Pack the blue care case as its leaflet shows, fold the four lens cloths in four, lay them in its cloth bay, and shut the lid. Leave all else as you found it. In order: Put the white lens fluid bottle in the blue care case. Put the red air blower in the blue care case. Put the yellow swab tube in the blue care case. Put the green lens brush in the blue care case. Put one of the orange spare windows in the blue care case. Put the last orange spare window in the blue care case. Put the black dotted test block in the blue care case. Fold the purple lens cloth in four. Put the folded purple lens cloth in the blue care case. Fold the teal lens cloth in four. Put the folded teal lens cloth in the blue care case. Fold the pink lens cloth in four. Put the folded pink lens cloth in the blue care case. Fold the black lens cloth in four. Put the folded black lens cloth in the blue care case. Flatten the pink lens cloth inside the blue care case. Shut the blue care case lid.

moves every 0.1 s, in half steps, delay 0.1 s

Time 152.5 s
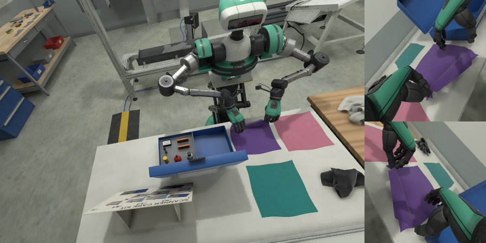C552 R554716402500600499554500416062t515509625i521587626m504585626r487588622l473584610e457652433 L598716406499600500535500593000t517457624i520444625m507452626r488453622l472451609e680673473

R501504504500506500500t500503500i500497500m500495500r500495500 L498504501
R501504504500506500500t500498500m500499500r500497500l500497500
R501504504500506500500t500506499i500498499m500497499 L500502500e500494497
R500504503500506500500t500499500i500499500m500498500 L500502500
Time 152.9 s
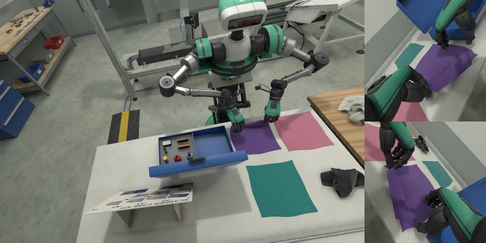C552 R555717403500600499550500413053t515512625i521581626m504580626r487580622l473582609e458653433 L598717406499600500536500593000t517457624i520444625m507452626r488453622l472451609e680673473

R500504503t500502500i500498500 L500502500
R501506504500504500500 L500504503
R501504504500506500500 L498504504
R501504504500506500500
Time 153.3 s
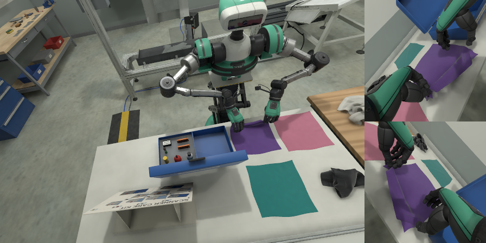C552 R555718403500600499547500412049t515515625i521579626m504578626r487579622l472581609e459654432 L598718407500600500535500593000t517457624i520444625m507452626r488453622l472451609e680673473

R500504503500506500500 L498502501
R501504504500506500500 L498502501
R501504504500506500500 L498504501
R501504504500506500500
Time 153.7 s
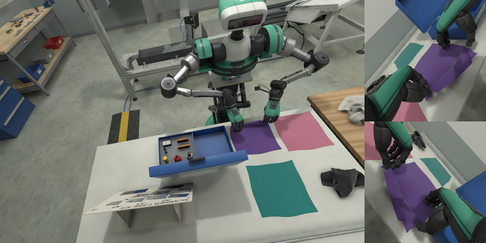C552 R555719404500600499543500410049t515515625i521579626m504578626r487579622l472581609e460655432 L598718407500600500535500593000t517457624i520444625m507452626r488453622l472451609e680673473

R500504503500506500500 L500502500
R500504503500506500500 L500502500
R500506503500506500500 L498504501
R501506504500506500500
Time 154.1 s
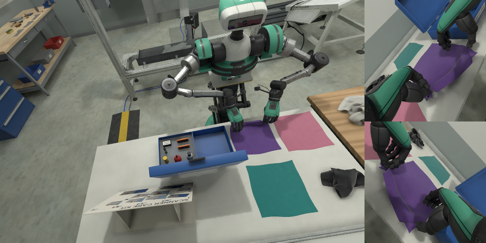C552 R555720405500600499539500408049t515515625i521579626m504578626r487579622l472581609e460656431 L598719407500600500535500593000t517457624i520444625m507452626r488453622l472451609e680673474

R501508504 L498502501
R500508503498504501500 L498502501
R500510503 L498504501
R500512503500504500500
